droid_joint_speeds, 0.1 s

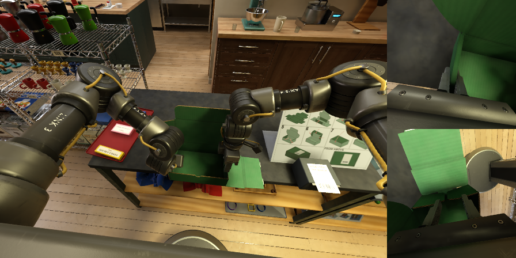R joints 92 13 -111 106 -69 1 92, 437 -97 81, -9 1 -100, -100 0 9, 49. L joints 87 9 -125 121 -72 -49 24, 457 131 38, 50 -1 -87, -2 -100 0, 9. Torso joints 762. Base. Camera 125 9 654, 64 6 -76, 10 -100 0

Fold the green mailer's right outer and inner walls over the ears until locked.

[0.25, 0.04, 0.19, 0.24, -0.17, 0.21, 0.20, 0.55, 0.01, -0.01, -0.02, 0.05, -0.04, -0.03, 0.07, 1.00, 0.001, 0.000, 0.000, 0.00]
